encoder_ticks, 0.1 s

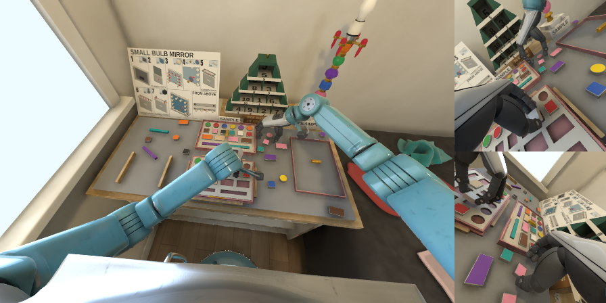R joints 62 23 -52 60 78 -62 -47, 603 -130 818, 1 1 -100, 40 92 2, 43, tips 15 18 124, 21 76 126, 4 76 125. L joints 32 6 -52 108 0 -94 53, 437 -11 817, -7 -9 -99, -100 5 7, 20, tips 15 -29 125, 22 -64 126, 4 -65 125. Torso joints 285. Base. Head 4 54. Camera 150 5 1330, 59 4 -81, 7 -100 0
2757,2308,1453,2731,2937,1340,1508,43,15,18,124,21,76,126,4,76,125,2414,2112,1453,3280,2043,983,2648,20,15,-29,125,22,-64,126,4,-65,125,285,0,0,2048,2095,2662

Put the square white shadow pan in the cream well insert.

2758,2297,1453,2706,2944,1339,1480,44,15,18,124,21,76,126,4,76,125,2410,2105,1452,3271,2029,982,2661,5,16,-43,121,21,-54,123,4,-61,123,285,0,0,2048,2096,2661
